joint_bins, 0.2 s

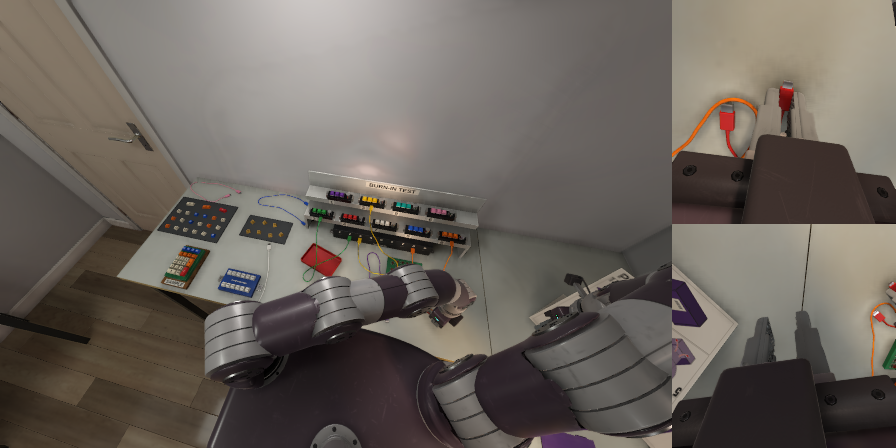R joints 53 26 34 92 -2 29 117, 288 -496 209, -2 0 -100, -21 98 0, 23. L joints -60 87 4 48 6 39 -74, 314 -276 23, -4 -6 -100, -78 63 -1, 11. Torso joints 838. Base. Camera 13 12 904, 57 13 -81, 22 -97 0

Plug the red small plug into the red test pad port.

128 127 128 129 128 127 128 63 130 99 136 154 128 123 126 0 128 128 128 128
